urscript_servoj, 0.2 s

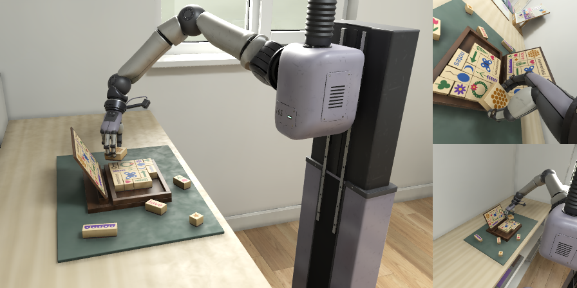R joints 133 52 -5 83 10 -44 -109, 468 -363 88, 0 -1 -100, 55 83 0, 47, tips 13 7 105, 20 67 105, 6 66 106, -9 35 49. Torso joints 739. Base. Camera 702 812 580, -41 -84 -37, -90 43 3
servoj([2.3278, 0.9134, -0.0810, 1.4408, 0.1825, -0.7629, -1.8966])
rq_move(105)
set_thumb([0.013, 0.007, 0.105])
set_index([0.020, 0.067, 0.105])
set_middle([0.006, 0.066, 0.106])
set_ring([-0.009, 0.035, 0.049])
set_torso([0.739])
set_base([0.000, 0.000, 0.0000])

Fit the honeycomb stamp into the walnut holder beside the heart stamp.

servoj([2.3052, 0.8204, 0.0001, 1.5444, 0.1680, -0.7377, -1.9266])
rq_move(152)
set_thumb([0.013, 0.014, 0.105])
set_index([0.020, 0.064, 0.105])
set_middle([0.006, 0.062, 0.105])
set_ring([-0.009, 0.034, 0.050])
set_base([0.000, 0.000, -0.0001])
